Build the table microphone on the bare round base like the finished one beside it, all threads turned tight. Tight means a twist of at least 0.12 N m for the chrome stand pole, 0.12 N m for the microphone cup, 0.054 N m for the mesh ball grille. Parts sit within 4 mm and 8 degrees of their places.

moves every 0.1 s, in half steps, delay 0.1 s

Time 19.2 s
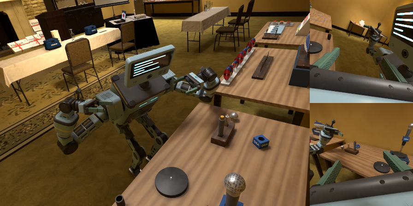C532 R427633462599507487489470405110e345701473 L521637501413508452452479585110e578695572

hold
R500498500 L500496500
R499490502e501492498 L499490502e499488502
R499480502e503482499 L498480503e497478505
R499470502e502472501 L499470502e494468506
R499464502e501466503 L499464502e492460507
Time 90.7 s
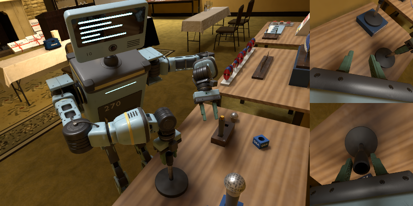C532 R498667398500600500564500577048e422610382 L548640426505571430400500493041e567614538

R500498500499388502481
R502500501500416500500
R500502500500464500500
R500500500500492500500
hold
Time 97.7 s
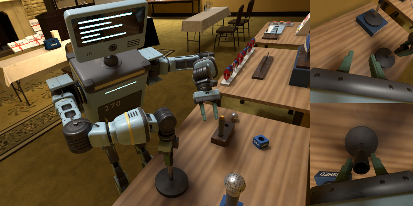C532 R498667398500600500510500599041e422610382 L548640426505571430400500493041e567614538

R500500500500478500500
hold
R500500500500508500500
R500500500500548500500
R500500500500590500500
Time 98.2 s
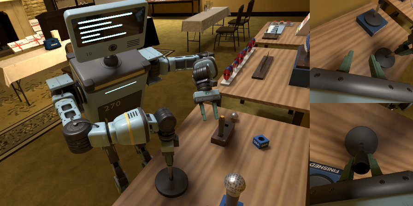C532 R498667398500600500516500599034e422610382 L548640426505571430400500493041e567614538

R500500500500608500500
R500500500500612500500e500494500
R500500500501612498500
R500500500501612498500
R500500500501612498500
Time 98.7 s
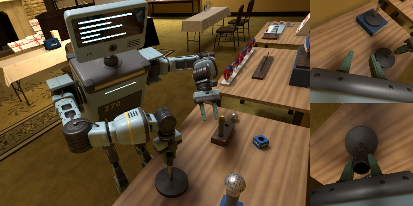C532 R498667398500600499593500536034e422609382 L548640426505571430400500493041e567614538

R500500500501612498500
R500500500501612498500
R500500500501612498500
R500500500501612498500e498494499
R500500500501612498500
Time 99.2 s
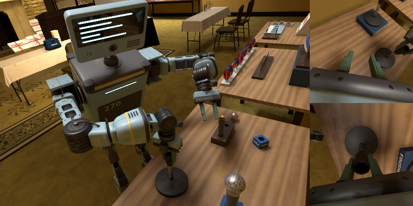C532 R498667398499600500569500428034e423609382 L548640426505571430400500493041e567614538

R500500500501612498500
R500500500499612497500
R500500500499612497500
R500500500499612497500
R500500500499612497500
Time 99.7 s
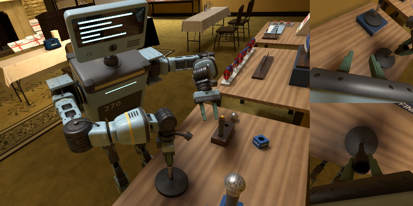C532 R498667398499600500470500404034e423609382 L548641426505571430400500493041e567614538

R500500500499610497500
R500500500499610497500
R500500500501612498500e498492499
R500500500500612500500
R500500500500612500500
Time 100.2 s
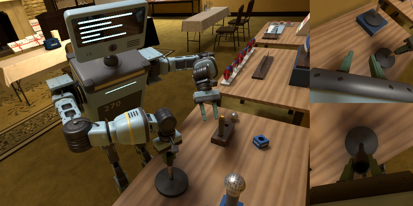C532 R498667398500600500405499468034e422608382 L548640426505571430400500493041e567614538

R500500500501612498500
R500500500500612500500
R500500500500612500500
R500500500501612498500
R500500500500612500500
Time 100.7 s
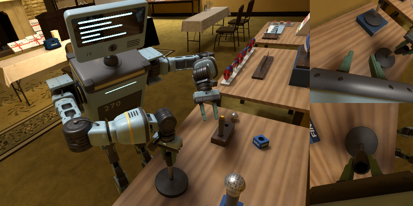C532 R498667398500600500426500568034e422608382 L548640426505571430400500493041e567614538

R502500501500578500500
R500500500500532500500
hold
hold
R500500500498500499514
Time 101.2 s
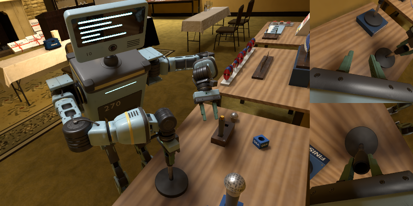C532 R498667398499600500454500589034e422608382 L548640426505571430400500493041e567614538

hold
R500500500500500500500
hold
R500500500500486500500
R500500500500444500500
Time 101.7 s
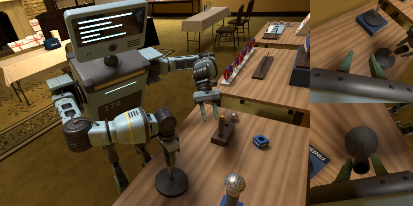C532 R498667398500600500451500587048e422608382 L548640426505571430400500493041e567614538

R500500500500408500500
R500500500500394500500
R500500500500390500500
R500500500500388500500
R501500498498390499500
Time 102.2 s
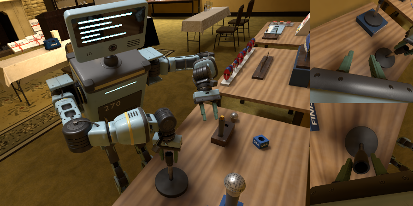C532 R498667398500600500400500498048e422609382 L548640426505571430400500493041e567614538

R501500498498390499500
R500500500499390502500
R500500500499390502500e502494501
R500500500500390500500
R500500500500390500500
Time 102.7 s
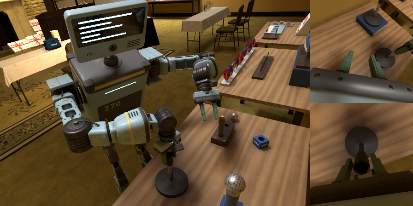C532 R498667398500600500452500412048e422609382 L548641426505571430400500493041e567614538

R500500500500390500500
R500500500500390500500
R500500500500404500481
R500500500500446500500
R500500500500482500500
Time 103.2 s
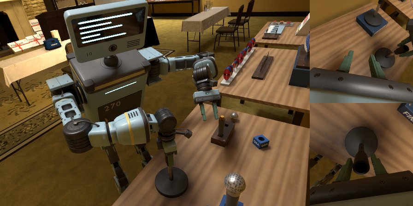C532 R498667398500600500525500403034e422609382 L548640426505571430400500493041e567614538

hold
R500500500500514500500
R500500500500556500500
R500500500500594500500
R500500500500608500500
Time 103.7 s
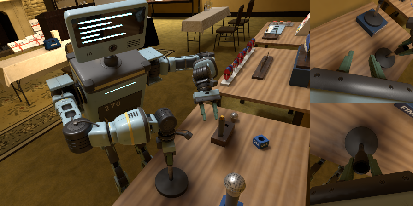C532 R498667398500600500478500403034e422609382 L548640426505571430400500493041e567614538

R500500500500610500500e500492500
R500500500501610498500
R500500500501610498500
R500500500501610498500
R500500500501610498500
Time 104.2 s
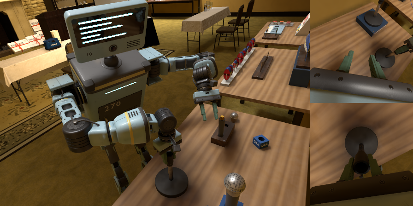C532 R498667398500600500408500461034e422608382 L548640426505571430400500493041e567614538

R502500501501610498500
R502500501501610498500
R502500501501612498500
R500500500501612498500
R500500500501612498500
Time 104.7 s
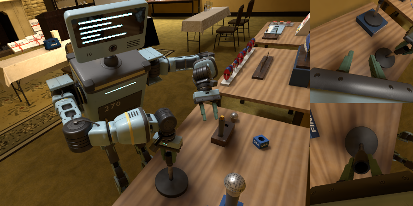C532 R498667398499600500419500559035e423609382 L548640426505571430400500493041e567614538

R500500500501600498504
R502500501500558500500
hold
hold
hold
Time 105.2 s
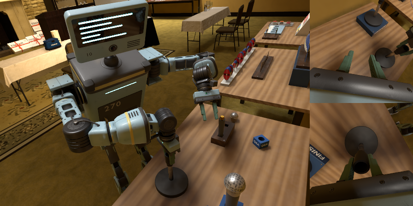C532 R498667398500600500453500588034e423609382 L548640426505571430400500493041e567614538

hold
R498500499498504499521 L526508503e498494512
R498496499 L556518507502498501540
R500474500 L584528513504494500540
R500448500500500500500 L602540519505490499534
R491428492500490496500 L609542523505490499500
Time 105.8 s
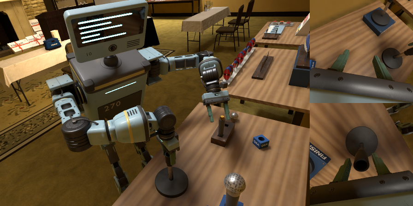C532 R498661398500600499454501589055e422606382 L565647429508573432401501489077e566614543

R478422485500474491500 L609544527506490501500
R461432471496446482500e430468469 L608546529506490501500
R448450459490422473500 L605550530507490499500
R438460451482412471500 L602554531506490501500e500502500
R437464448473410471500 L600556531504490500500
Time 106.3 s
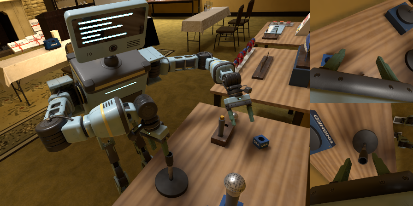C532 R485644388523597497412522543055e400600373 L597662438513577438402500480082e565616545

R436472447465412473500 L599562533504490500500
R433476448458414476500 L591570534506492501500
R432476445452416480500 L580576529504492500500
R431480443443420483500e381510511 L565580523503492502500
R430484444436424487500e382510521 L541570512
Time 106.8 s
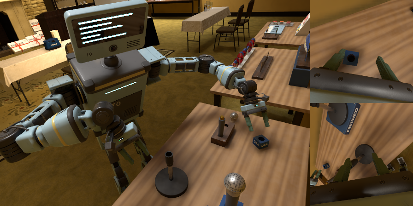C532 R468638374547587486416540463055e367603372 L618680445516580442404500473082e566622539

R429488443432426491500e379514530 L520552505
R427496442429434496500 L506528501501498498500
R429504443431444500500 L500508500
R448518459453464501500
R468526475477484503500
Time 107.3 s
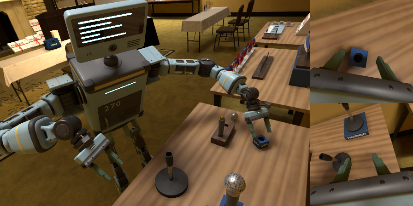C532 R450638360563571470454503411055e338608382 L620687446517580442404500472082e566624537

R487518490492494502500
hold
R500502500
hold
L500504500
L504522500
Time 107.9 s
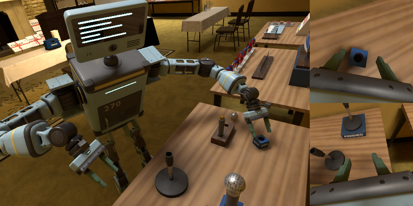C532 R448640359563571469456500410055e336609383 L620687446517580442404500472082e566624537

L507542499
L506552497
L504550493
L503544495
L501534494500500500495
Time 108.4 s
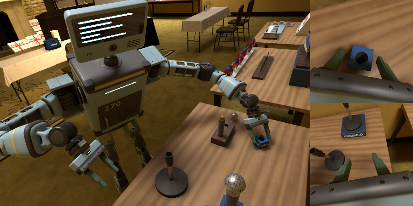C532 R448640359563571469456500410055e337609383 L622700445517580442404500472082e565630532

L502520497
L501506498500500500495
hold
L500500500500500500495
hold
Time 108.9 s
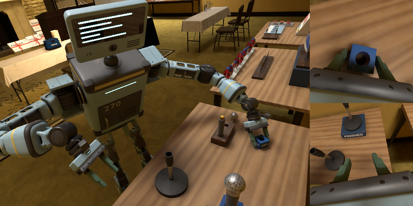C532 R448640359563571469456500410055e337609383 L622702444517580442404500472067e565632530

L500500500500500500495
hold
L499500502500500500495
hold
L500500500500500500495
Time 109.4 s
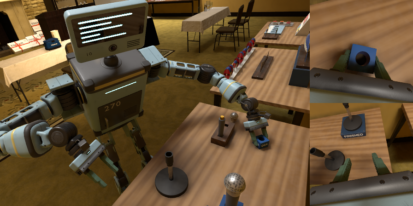C532 R448640359563571469456500410055e337609383 L622702444517580442404500472054e565632531

hold
L500500500500500500495
hold
L500494500
L498472496
L489446491500502500500
L467426477500508500500
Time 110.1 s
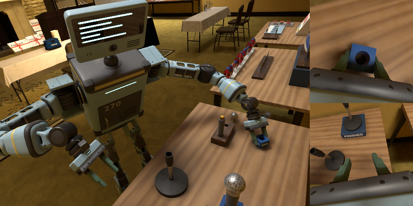C532 R448640359563571469456500410055e337609383 L621696443517580442404500473054e566629532

L441418462500514500500
L425420453500518500500
L417428448500522500500
L412436445500524500500
L407442445499524502500e505480482
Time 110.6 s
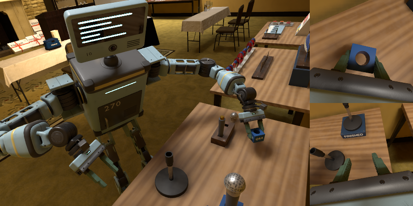C532 R448640359563571469456500410055e337609383 L603677432508580440401501488054e567622534

L403444447501524503500
L401446451502524501500
L400450453500524500500
L398454453500522500500
L396454457500522500500
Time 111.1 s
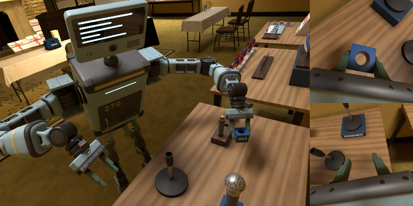C532 R448640359563571469456500410055e337609383 L577663418494580441400500510054e568619526

L395456459499524502500
L394458460499524502500e499486453
L390460463500522500500
L389462465500522500500
L387466468500522500500
